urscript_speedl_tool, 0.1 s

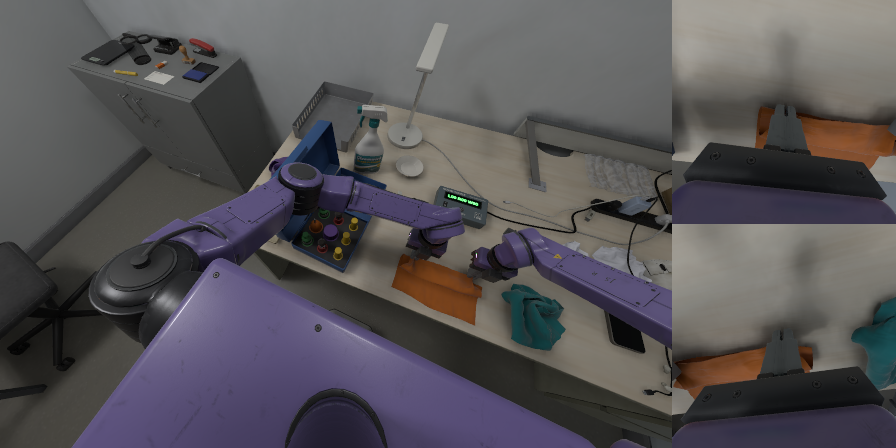R 418 673 187, 0 100 0, 92 0 -39, 3. L 250 665 245, 1 100 0, 92 -1 -39, 3. Base. Head 25 62. Camera 698, 0 88 47, 100 0 0

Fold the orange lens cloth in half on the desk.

speedl(in_tool([-0.053, 0.001, -0.067, 0.00, 0.16, 0.00]), a=5) # right
rq_move(242) # right
speedl(in_tool([-0.040, 0.004, -0.048, 0.03, 0.18, 0.00]), a=5) # left
rq_move(242) # left
set_base([0.000, 0.000, 0.00])
set_head([0.00, 0.00])
